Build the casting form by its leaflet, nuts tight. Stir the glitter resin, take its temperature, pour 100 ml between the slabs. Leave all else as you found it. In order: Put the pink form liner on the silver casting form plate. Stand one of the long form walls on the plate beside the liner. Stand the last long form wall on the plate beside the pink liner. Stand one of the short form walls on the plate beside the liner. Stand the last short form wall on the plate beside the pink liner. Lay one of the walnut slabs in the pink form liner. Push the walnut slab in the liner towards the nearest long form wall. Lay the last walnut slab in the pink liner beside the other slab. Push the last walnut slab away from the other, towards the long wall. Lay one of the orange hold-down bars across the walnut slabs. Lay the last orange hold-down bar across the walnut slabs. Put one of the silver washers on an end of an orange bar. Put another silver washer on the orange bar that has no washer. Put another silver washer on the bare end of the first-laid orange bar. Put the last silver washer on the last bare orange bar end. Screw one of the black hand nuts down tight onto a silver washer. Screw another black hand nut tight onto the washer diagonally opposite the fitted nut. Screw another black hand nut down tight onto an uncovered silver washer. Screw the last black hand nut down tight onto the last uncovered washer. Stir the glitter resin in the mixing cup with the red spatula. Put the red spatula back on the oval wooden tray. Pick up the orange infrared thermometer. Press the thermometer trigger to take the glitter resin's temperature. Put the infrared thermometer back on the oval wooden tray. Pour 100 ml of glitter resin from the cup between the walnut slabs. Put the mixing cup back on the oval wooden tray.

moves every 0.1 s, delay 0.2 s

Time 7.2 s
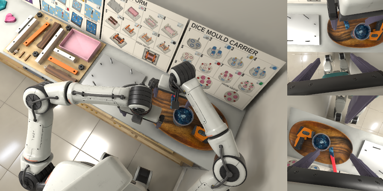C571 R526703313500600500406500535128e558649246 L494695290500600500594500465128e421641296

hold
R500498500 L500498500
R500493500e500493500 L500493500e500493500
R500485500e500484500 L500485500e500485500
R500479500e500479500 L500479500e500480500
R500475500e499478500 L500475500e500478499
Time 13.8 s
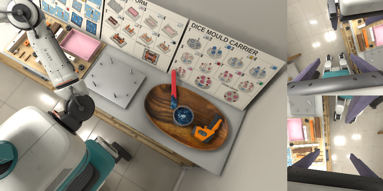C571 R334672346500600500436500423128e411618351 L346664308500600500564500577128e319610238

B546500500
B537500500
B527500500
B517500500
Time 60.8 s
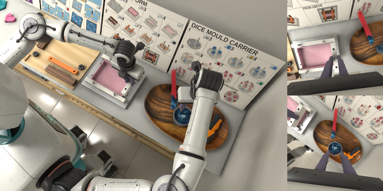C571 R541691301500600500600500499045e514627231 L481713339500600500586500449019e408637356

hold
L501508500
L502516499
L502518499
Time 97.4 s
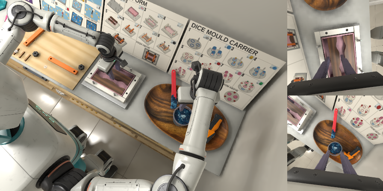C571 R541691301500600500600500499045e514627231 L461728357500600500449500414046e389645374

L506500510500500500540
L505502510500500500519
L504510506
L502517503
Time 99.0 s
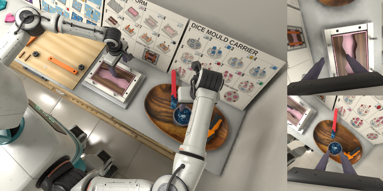C571 R541691301500600500600500499045e514627231 L466732366500600500449500414091e393650373

L491466499500500500460
L473475502500500500460
L453489504500500500460
L443498505e448491519
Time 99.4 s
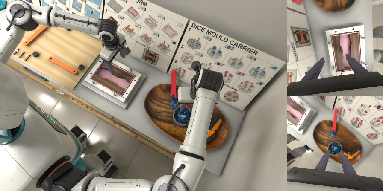C571 R541691301500600500600500499045e514627231 L463719366500600501449501414091e390643373

L441503505499500501466e446493515
L440505505
L440505505
L440504505
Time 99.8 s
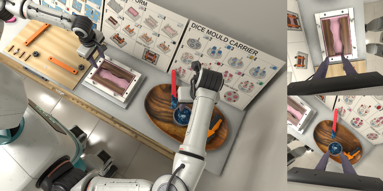C571 R541691301500600500600500499045e514627231 L438718368501600501449501414051e368638381

L440504505500499501500
L440505505e441508494
L441505505e441510489
L444508504e444515485
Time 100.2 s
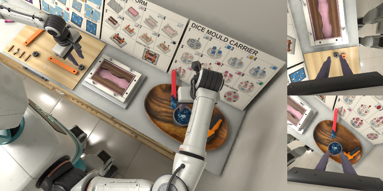C571 R541691301500600500600500499045e514627231 L413719371501600501450501413036e342641383

L450511504
R500500500 L469516503
L488519501
L498513500
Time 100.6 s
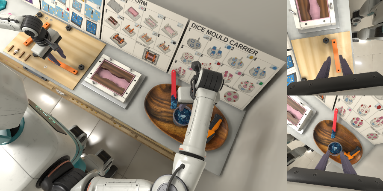C571 R541691301500600500600500499045e514627231 L390723373501600501450501413036e317647377

hold
hold
L499501500
L500502500
L500512500
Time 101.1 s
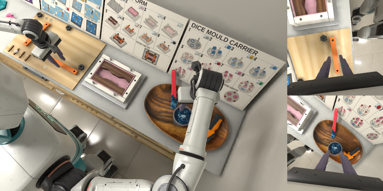C571 R541691301500600500600500499045e514627231 L389727373500600501450501413036e315650376

L500521500
L500520500
L500513500
L500507500
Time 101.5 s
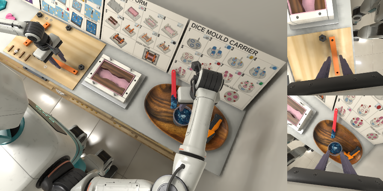C571 R541691301500600500600500499045e514627231 L389732373500600501450500413036e315651377

hold
hold
L500499500500499500464
hold
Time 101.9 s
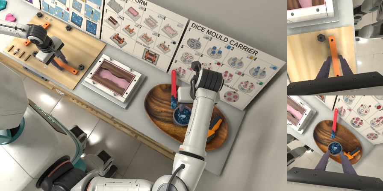C571 R541691301500600500600500499045e514627231 L389736373500600500450500413036e316652377

L500500500
hold
hold
hold
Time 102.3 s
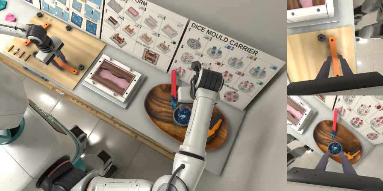C571 R541691301500600500600500499045e514627231 L389736373500600500451500413036e316652377

hold
hold
L500490500
L500479500
L501467500e496488497
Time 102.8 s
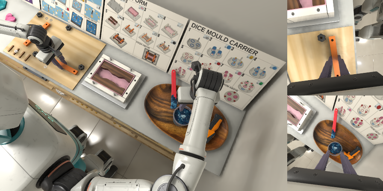C571 R541691301500600500600500499045e514627231 L389736373500600500451500413023e316652377

L504461499500498500500
L518464494499491500500
L533473489499482501500
L547485484500475501500
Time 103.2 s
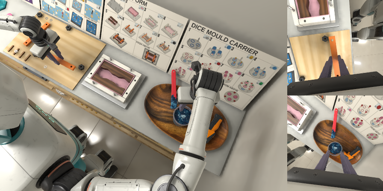C571 R541691301500600500600500499045e514627231 L391721372501600501454501411023e315648376

L555495482500471500500e561477512
L557500481500470499500
L557501481500469498500
L557501481500469498500
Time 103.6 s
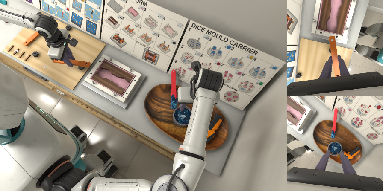C571 R541691301500600500600500499045e514627231 L411715365499600500491500400023e336639381

L558500481500469499500e560491492
L558500481500469499500e559492487
L558500481500469499500e556495483
L557500482500469498500e554499479
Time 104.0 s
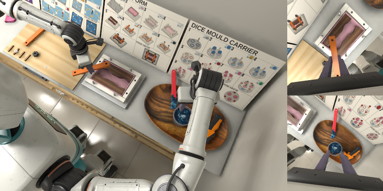C571 R541691301500600500600500499045e514627231 L436716357499600500537501407023e364634380

L557501482500469498500e551502476
L554502483500471499500e548505473
L548503485500474499500e542507473
L530507492501484498500
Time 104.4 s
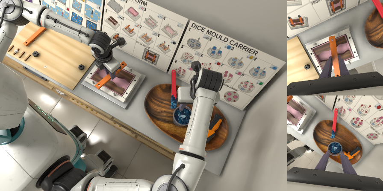C571 R541691301500600500600500499045e514627231 L461716348499600500575501434023e388633371

L511509499501494498500
L501506502
hold
hold
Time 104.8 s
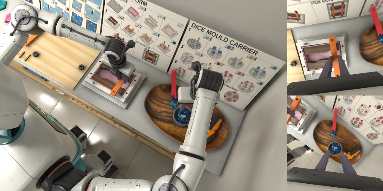C571 R541691301500600500600500499045e514627231 L472719344500600501586500450023e401636363

L500500501
hold
hold
hold
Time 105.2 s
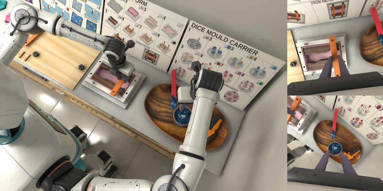C571 R541691301500600500600500499045e514627231 L471719345500600500586500450023e400636363

L500500501
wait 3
L499503499499500500500
L499506499
L500506499
